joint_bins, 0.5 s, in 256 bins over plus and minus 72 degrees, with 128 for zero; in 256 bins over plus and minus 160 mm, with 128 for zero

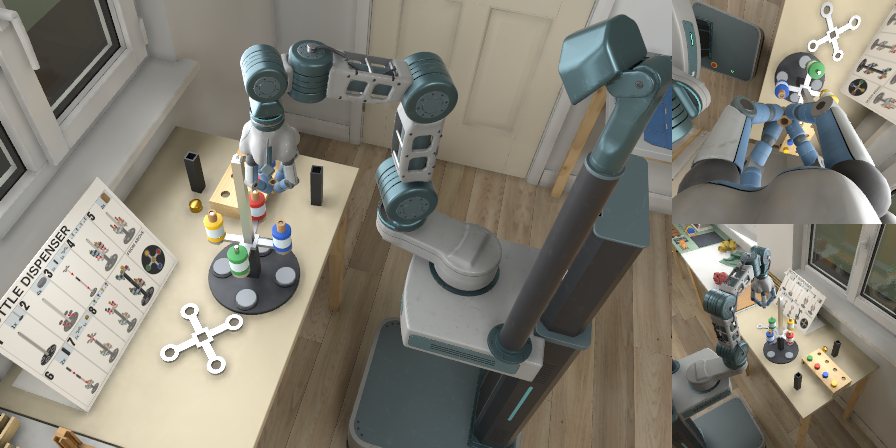R joints 14 -41 -9 92 -3 96 55, 467 89 404, 0 0 -100, 91 -42 0, 11, tips 0 -14 155, 15 0 156, 0 16 156, -15 0 156. Torso joints 583. Base. Camera 136 819 1281, 16 -60 -78, -96 -29 2

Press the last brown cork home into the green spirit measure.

120 137 150 120 126 113 142 0 128 128 128 128 128 128 128 128 128 128 128 128 128 128 128 128
